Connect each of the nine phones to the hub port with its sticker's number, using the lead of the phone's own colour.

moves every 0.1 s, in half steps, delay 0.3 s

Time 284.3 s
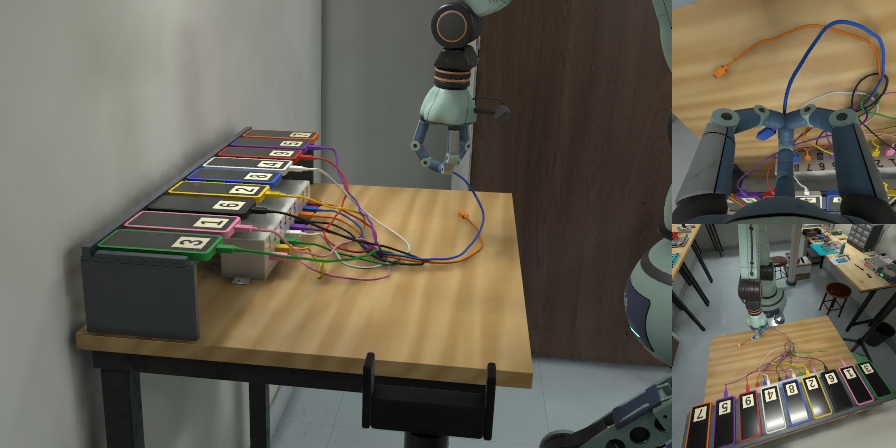C518 R549589601494600507425500434000t500493632i507505632m495505633e612469569

R464490485500464500500
R462490485502464501500
R462492485502464501500
R460496487500464500500
R459498488500462500500
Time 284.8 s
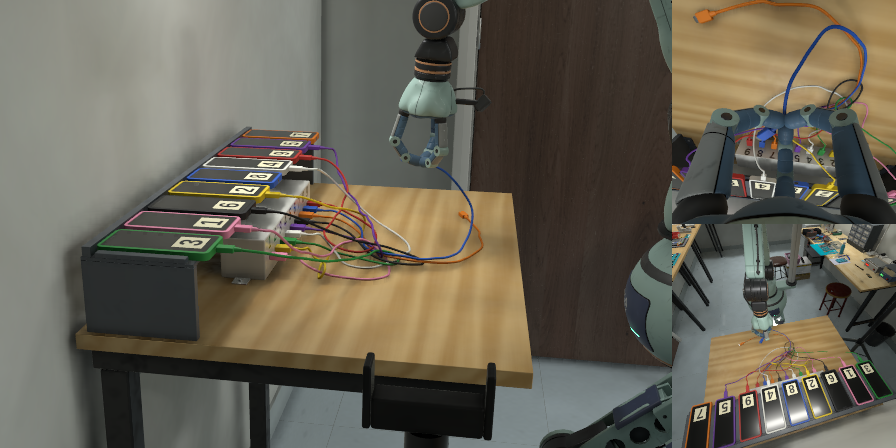C518 R539585596492600506452501412000t500493632i507505632m495505633e610470569

R458500490502464501500
R459502493502464501500
R457506494502464501500
R455508495502462501500
R455510495502462501500
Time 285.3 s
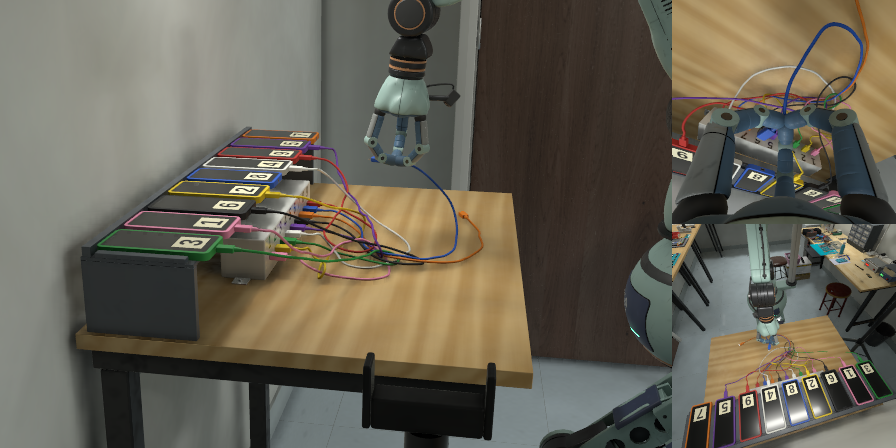C518 R528584592490599504486503401000t500493632i507505632m495505633e604473570

R453512497502464501500
R451512497499464502500
R447514499499464502500
R446514501502470501500
R446514501502478501500
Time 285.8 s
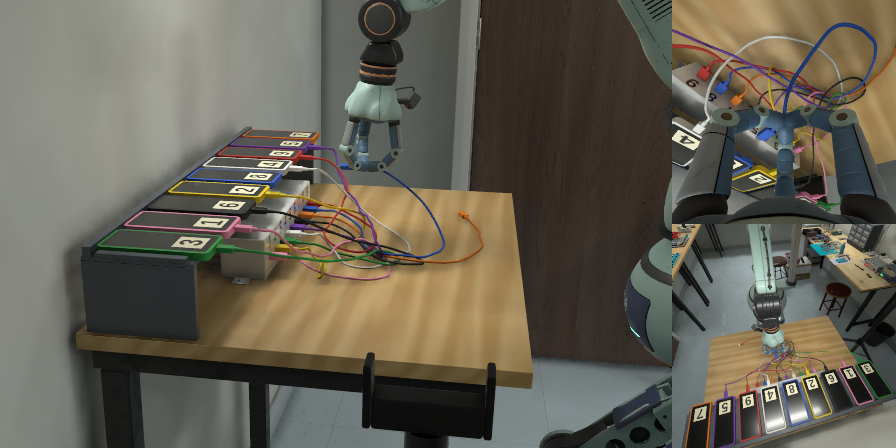C518 R515587591489599502521504402000t500493632i507505632m495505633e595478571

R450514501502488501500
R459512503
R468508504
R475506504
R486502502
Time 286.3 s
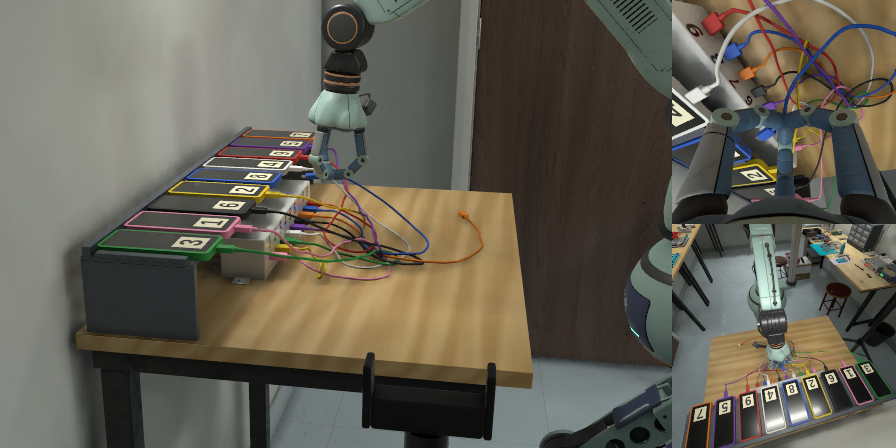C518 R501591591489599500541505409000t500493632i507505632m495505633e583487574

hold
hold
hold
hold
R490502500492496497500
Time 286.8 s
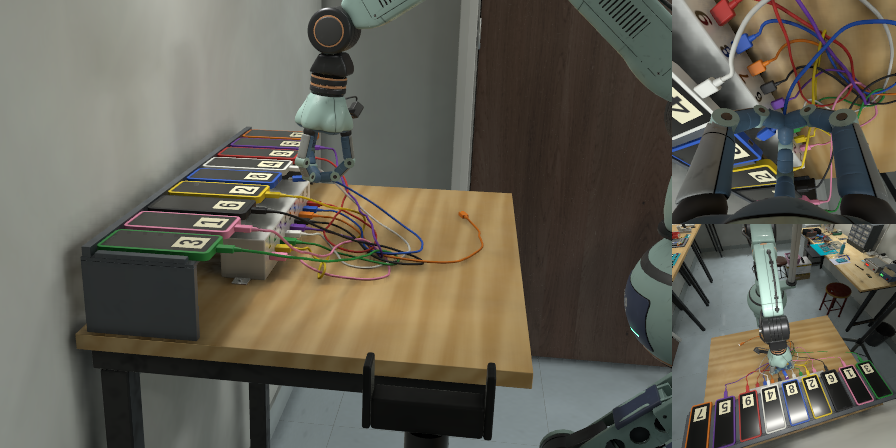C518 R496592592488599500541505409000t500493632i507505632m495505633e579490574

R481502499486494495500
R483502500491496496500
R490500500
R494498501
R494500501
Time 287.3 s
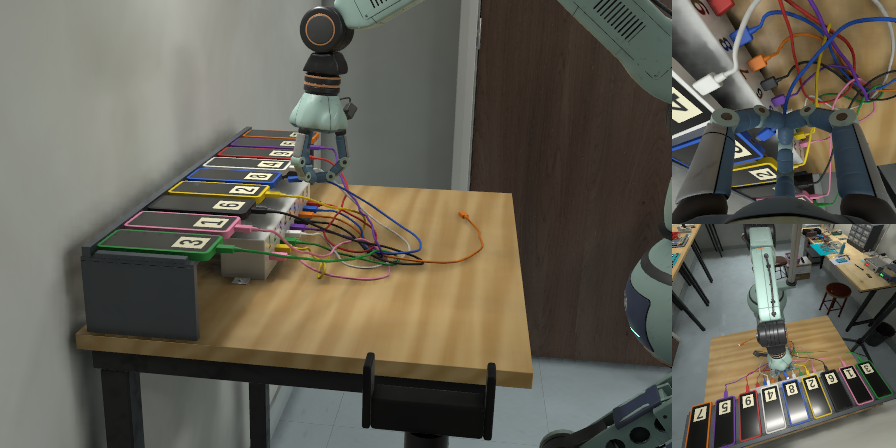C518 R494592592491599494543499410000t500493632i507505632m495505633e577493576

R493500503
R493500500
R495500497499510502500
R499500492499518502500t500515488i482489483m518487481
R498500489500522503500t500511492i487491488m514490487
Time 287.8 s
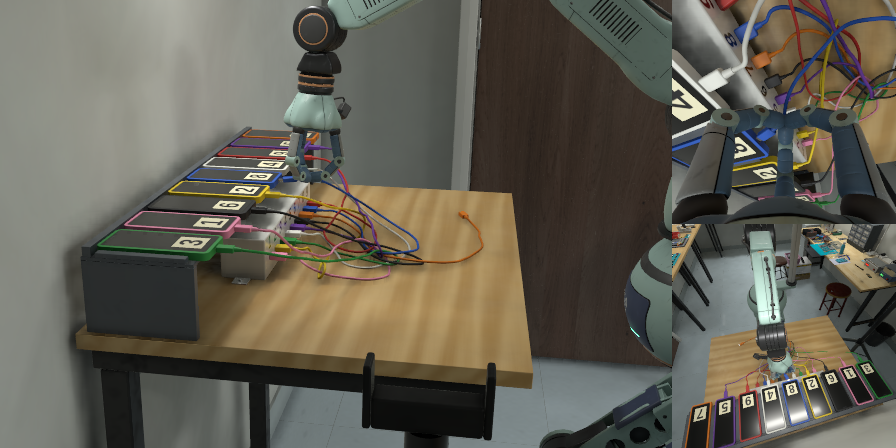C518 R492592592491599494544498410000t500493632i507505632m495505633e575495577

R497500490500524503500t500508495i491494493m510492492
R496502492500524503500t500509494i490493492m511491491
R496502492500522503500t500511492i487492489m513490488
R494500491500522503500t500513491i485491487m515489486
R494500491500520500500t500514489i483490484m517488483
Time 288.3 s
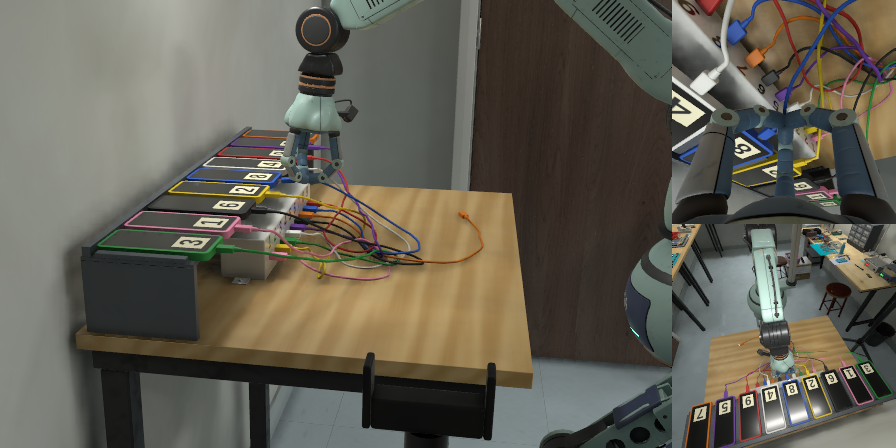C518 R491592590488599495527499404000t500492633i507505632m495505633e576494575

R495502494500512500500t500515488i482489482m519487481
Rt500517486i480487480m520486478
hold
hold
hold
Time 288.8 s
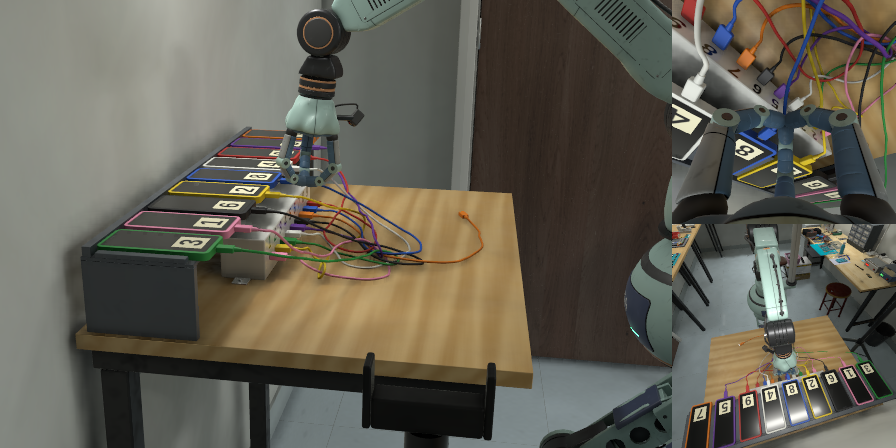C518 R491593588487599497511499401000t500493633i507505633m495505633e576493574

R492498501
R488496504
R486498502
R485500504
R488500504
hold
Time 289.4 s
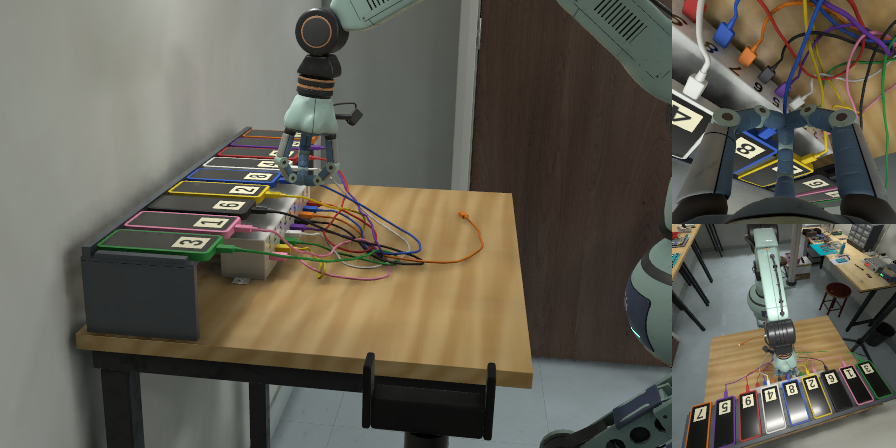C518 R490592588487599497511499401000t500493633i507505633m495505633e576494574

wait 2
R496500502t500516487i480487480
R499500502t500510491i486490486m514489485
R502500501t500500496i497497495m502496494
R502498501t500492500i505502500m493501499
R502496501t500492500i507503500m491502500
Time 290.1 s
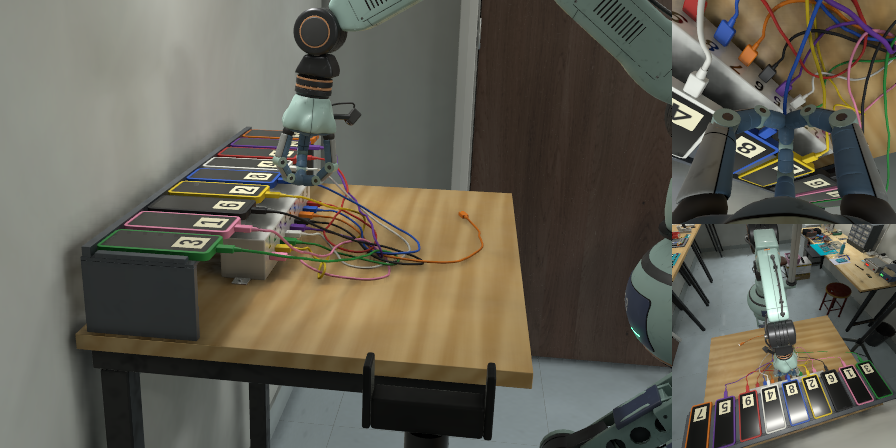C518 R490592588487599497511499401000t500494633i507505633m495506633e576494574

R502494501t500492501i507504501m490503501
R504486501t500497501i504502501m495502501
R507478500m499501500
R512474501t500501500
R516472502500502500500m501500500
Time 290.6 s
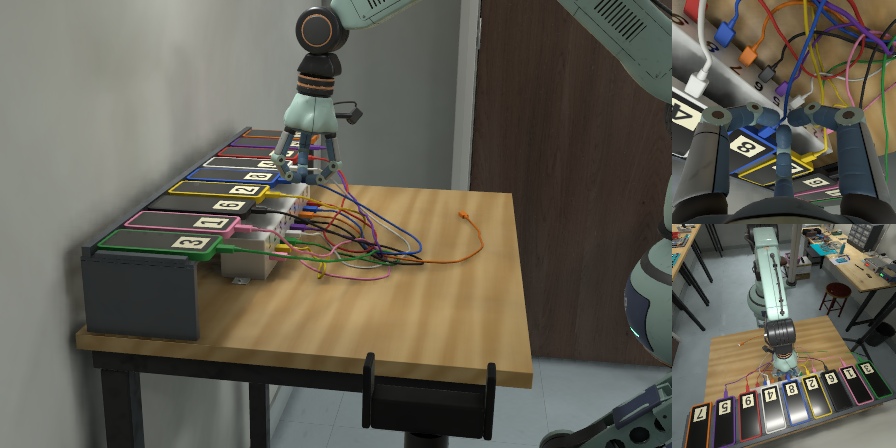C518 R490591588486599497511499401013t500485632i512507632m488507632e576493574

R525468503500506500500i499500500
R537466504500510500500
R554468511500520497500
R568470518500530497500
R574474523500534497500
